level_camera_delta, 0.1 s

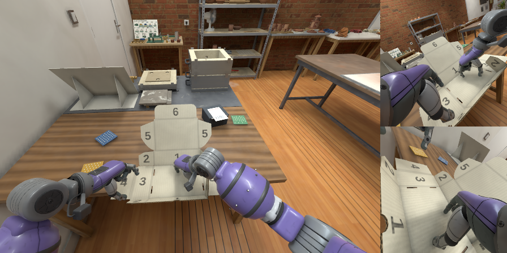R -27 555 313, 0 100 0, -68 0 73, 41, tips 15 8 124, 15 85 125, 6 44 73, -9 40 65. L -195 456 231, 27 96 9, -27 16 -95, 42, tips 15 -8 124, 15 -87 125, 6 -43 74, -10 -40 66. Base. Head -4 42. Camera 1312, 0 67 75, 100 0 0

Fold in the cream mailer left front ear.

R503509498499500499501t500499500i500501500m500500499r500500500 L494506488504480477502t500501500i500499500m500500500r500500500
